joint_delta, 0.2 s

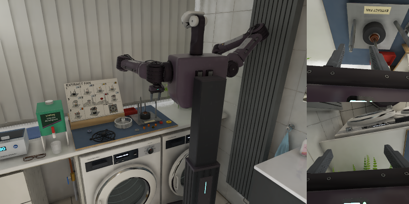R joints -6 132 3 129 -58 29 135, 366 -343 315, 0 0 -100, -9 100 0, 110. L joints 94 29 -101 102 -76 -15 169, 514 93 204, 29 3 -96, -12 99 -1, 54. Torso joints 903. Base. Camera -956 533 739, 90 -26 -34, -28 -96 0

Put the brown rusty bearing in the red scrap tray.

R499500500499500500500500 L509554496495516472454500 B500500500
